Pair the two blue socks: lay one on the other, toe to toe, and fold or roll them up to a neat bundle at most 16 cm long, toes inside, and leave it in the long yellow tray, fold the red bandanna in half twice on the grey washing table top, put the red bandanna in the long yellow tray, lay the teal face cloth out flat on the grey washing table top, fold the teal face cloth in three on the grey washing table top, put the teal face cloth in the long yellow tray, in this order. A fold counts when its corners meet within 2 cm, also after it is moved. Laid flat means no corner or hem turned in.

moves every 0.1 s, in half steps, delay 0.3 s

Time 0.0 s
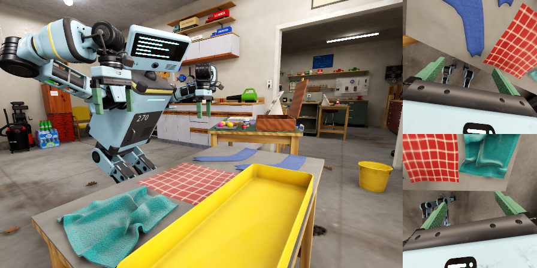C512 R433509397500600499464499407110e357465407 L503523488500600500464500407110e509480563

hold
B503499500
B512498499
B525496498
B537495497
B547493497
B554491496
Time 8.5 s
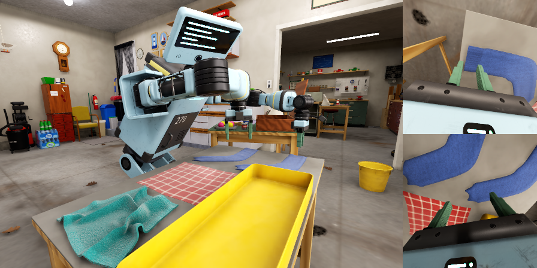C512 R541546457504600500600496494080e508486388 L621563484498600497439496421031e578502548

R499552478
R498534486
R499516494500500500500
R500508498
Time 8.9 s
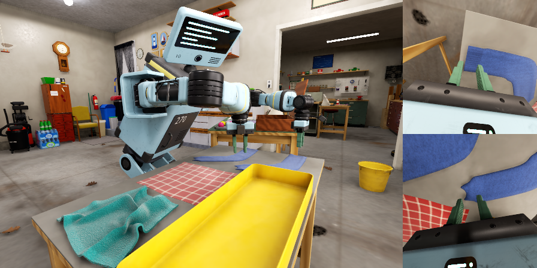C512 R541560449504600500600496494032e503495382 L621563484498600497439496421031e578502548

hold
hold
hold
R500522498500498500500e502506502 L494524503500498500500
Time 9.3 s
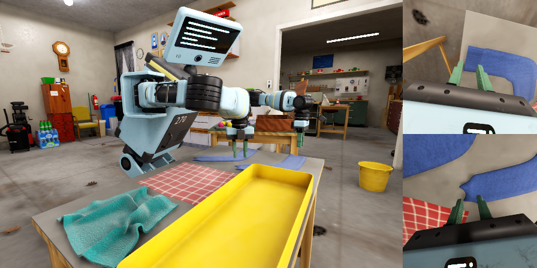C512 R540563448504600500600496494032e502497381 L621563484498600497439496421031e578502548

R500544498e502516502 L487546506
R498550498500496500500 L487552506500498500500
R498542498 L493540505500496500500
R500528498 L495528503
R500516500 L498514500
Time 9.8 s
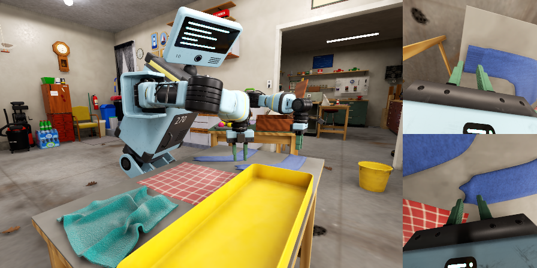C512 R541568447504600500600496495032e502499381 L620568484498600497440496420031e578504549

L500506500
hold
L500500500
hold
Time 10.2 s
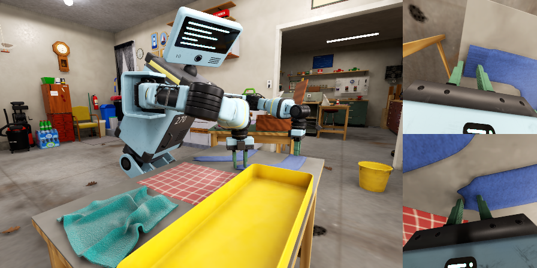C512 R540575447504600500600496496032e502503381 L619574485498600497441496419031e578508550

hold
R500502500 L500502500
R500504500 L500506500
R500506500 L500508500
R500508500 L500506498
L500506498
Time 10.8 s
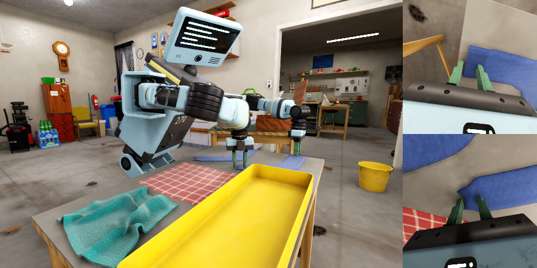C512 R540575447504600500600496496032e502503381 L619574485498600497441496419031e578508550

R500506500 L500506500
hold
hold
hold
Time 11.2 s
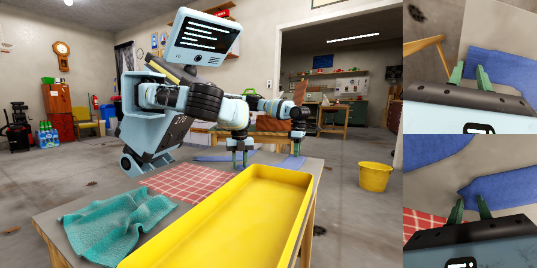C512 R540575447504600500600495496032e502503381 L619576485498600497441496419031e578509550

L502502500
L502504500
L500506500
L500506500
hold
L500506500500500500500
hold
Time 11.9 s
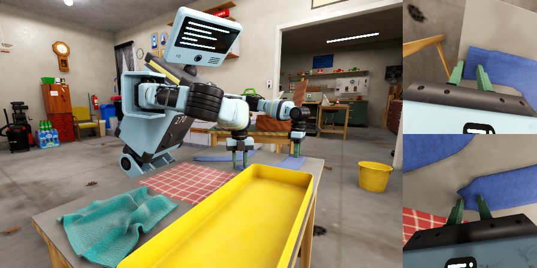C512 R540575447504600500600496496032e502503381 L619576485498600497441496419031e578509550

hold
L500508500
hold
R502506500502500500490 L500506500500500500492
R504506501502500500490 L498506498
R504506501500500500490 L497508495502500500491
R506506499 L495508495
R508506499500500502492 L497508495500500500492
R510506499 L495508493500500500500
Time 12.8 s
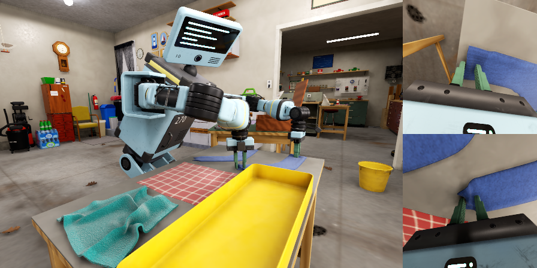C512 R541575447505600500600495496022e502503381 L619576485498600496441496419023e578509550

R508506499500500500495 L495508495
R510506497 L493508493
R508506497 L495508493
R506506499 L495508493
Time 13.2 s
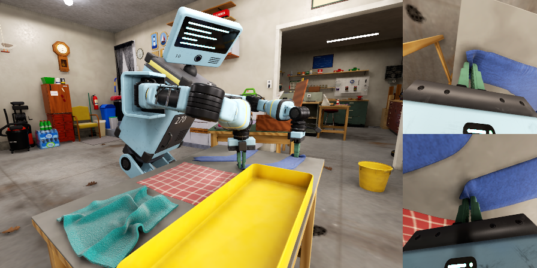C512 R542575447504600500600496496006e503503382 L618576483498600496441496419006e578509549

R504506499
hold
hold
hold
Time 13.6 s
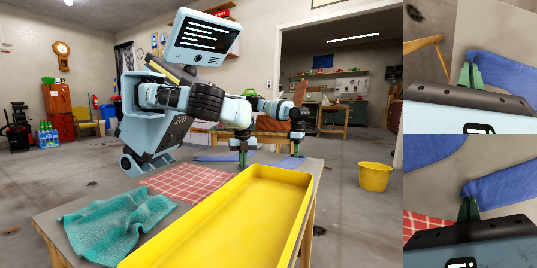C512 R544575447505600500600495496003e503504383 L617576482498600496441496419006e578509548

R502506498500500500504 L498508498500500500497
hold
hold
hold
hold
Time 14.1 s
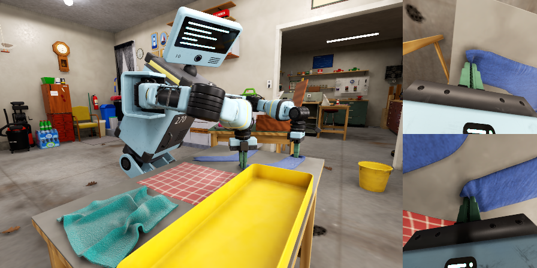C512 R544575447505600500600495496003e503504383 L617576482498600496441496419003e578509548

L498508500502502500504
hold
hold
L500508500500500502500
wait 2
R498494500500500502490 L496496501502500498490
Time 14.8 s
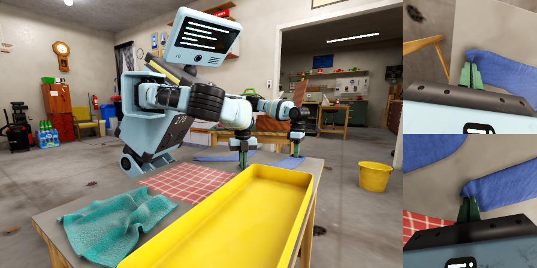C512 R544575447505600500600495496003e503504383 L617576482498600497441496420003e578509548

R495480503499500504500 L491480505
R491458507499500504500 L487458506502500498500
R484438512499500504500 L483438508504500499500
R474430513501502506500 L478430501504504499500
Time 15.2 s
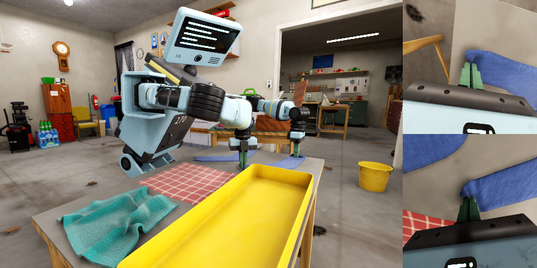C512 R544574447504600500600496496003e503503383 L617576482498600497441496419003e578509548

R466432511501506506500 L475430492504508499500
R458438512499512504500e495462495 L474438484502512500500e503464494
R456446512500514502500e494464497 L475448478502514500500
R464460511500512500500e494476497 L480460481500510500500
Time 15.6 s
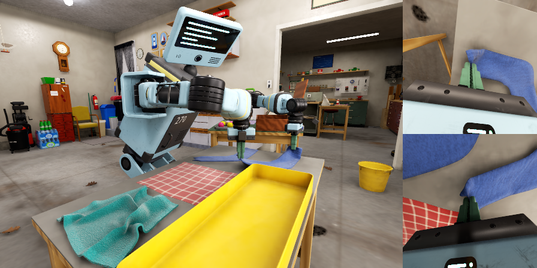C512 R540562449501600500600499495002e503498382 L613564483500600499440499420003e579503552

R477476507500508500500e495484495 L486474486500506500500
R490488503 L495490493500504500500
hold
hold
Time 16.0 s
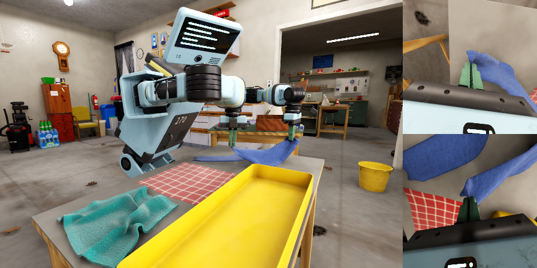C512 R532551452500600500599500487002e502491381 L608552479500600500433500425003e579497550

L500500500
hold
hold
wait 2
B494500503
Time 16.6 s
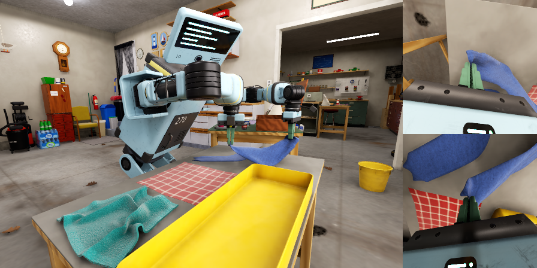C512 R530549452500600500599500485002e501489381 L607551478500600500432500427003e579496550

B482500509
B467499517
B454498523
B445498527
B444498528
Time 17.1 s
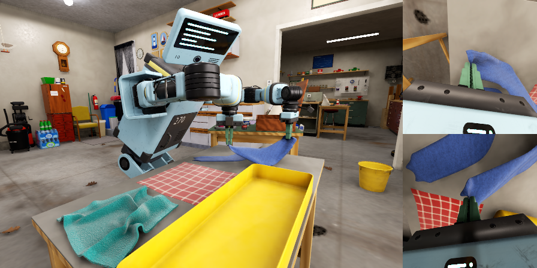C512 R528550455499600500599501487002e500489383 L604552483499600501433500425003e576496552

B449498526
B459499522
B472499515
B488500506
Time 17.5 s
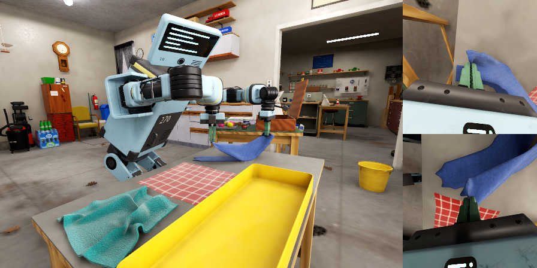C512 R509549470500600500600500495002e489489395 L583551504500600500440500420003e551496569

hold
hold
hold
hold
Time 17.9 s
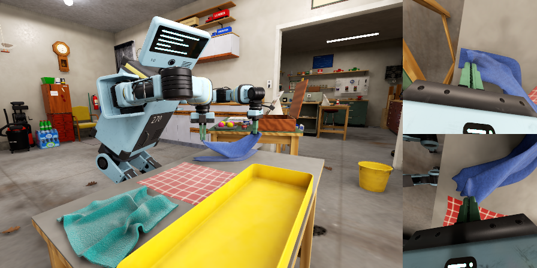C512 R500549476500600500600500499002e482489401 L573550512500600500443500418003e536496579

hold
hold
hold
hold
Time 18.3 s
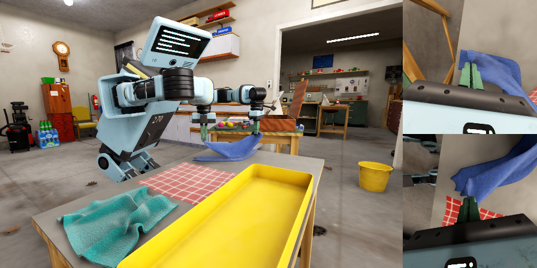C512 R501549476500600500600500498002e482489401 L574551512500600500442500418003e537496579

R493510495 L493510495
R487522492 L483522492
R480536495 L476536497
R477548505 L475546505
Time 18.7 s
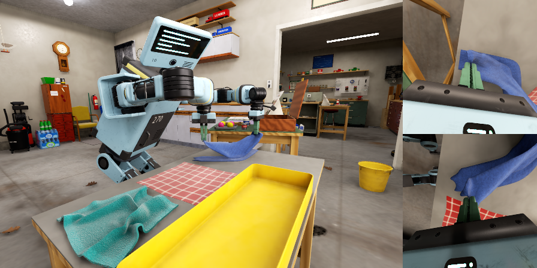C512 R501549475500600500600500498002e482489401 L574551512500600500443500418003e537496579

R477554519 L475554519
R480552527 L480554529
R482550528 L488550531
R483548522500500500510 L492546525500498500500
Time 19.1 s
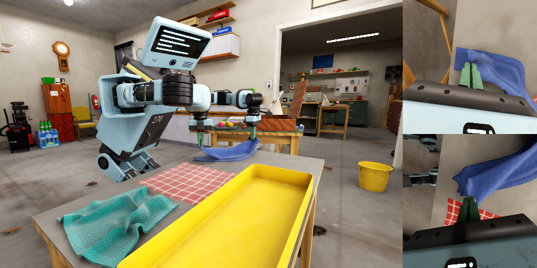C512 R497558476500600500600500498002e482494400 L569560512500600500442500418003e536500580

R486540512500500500504e508520513 L498540518e498512514
R487532506500500500508 L504534515500500500510
R485520504 L508520513
R486510502500500500513 L508512513500500500519
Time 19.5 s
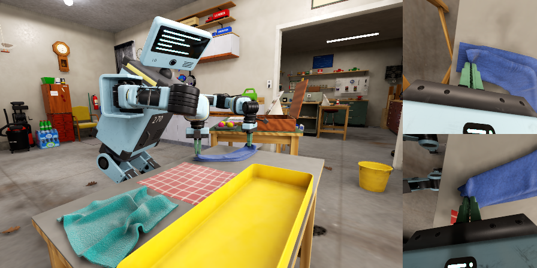C512 R493569481500600500600500498008e485502405 L566570518500600500443500418003e535506587

R484500500 L510500514
R480496499500500500506 L512494516500500500506
R476488501 L511486520
R478482501 L509482521
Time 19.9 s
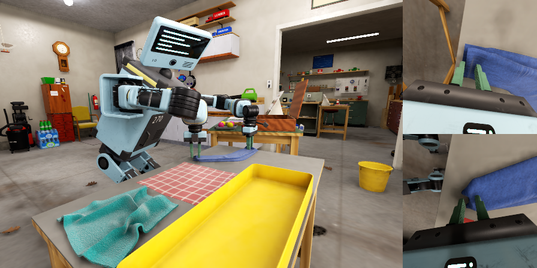C512 R490573481500600500600500498024e486504406 L568574521500600500443500418024e535507589

R486478500500500498500 L492474525498500502500
R496476499501500496506 L472468530498500502506
R506482499499500494500 L448468537495500503500
R514490500499500494504 L429472543493500505503e477486576
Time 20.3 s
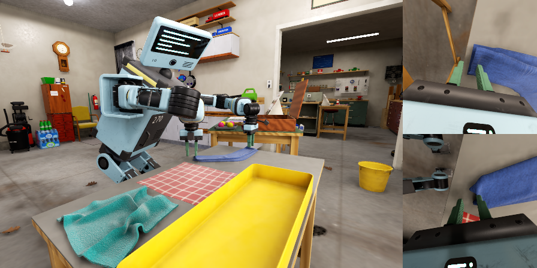C512 R486570481500600500600500498030e486503405 L570571525500600500443500418030e534506592

R518494501501500492500 L421476545493500505500e473486577
R516496500501500492500 L425478542495500505500e472490569
R512498500 L443484532497500506500e477496551
R508498501499500496500 L465490521497500504500e486494528
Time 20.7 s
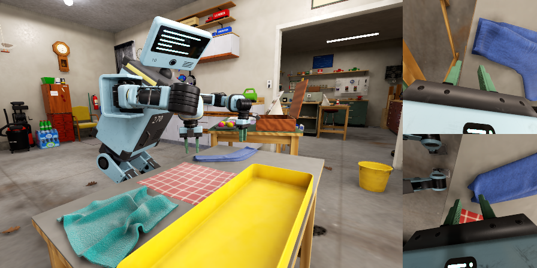C512 R487567481504600500600496498040e486501405 L559565532498600496443496418039e531504605

L482496510e492500517
R502500500500498500503 L492498503e497500506
hold
R500500498500500500500 L500500500
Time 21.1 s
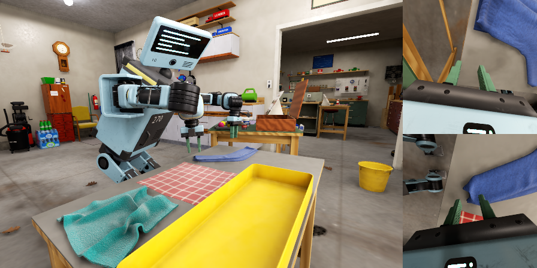C512 R489566481509600500600491498040e486500405 L547561539495600493443492418039e526502616

hold
R500500500
hold
hold
L499500490500510500503
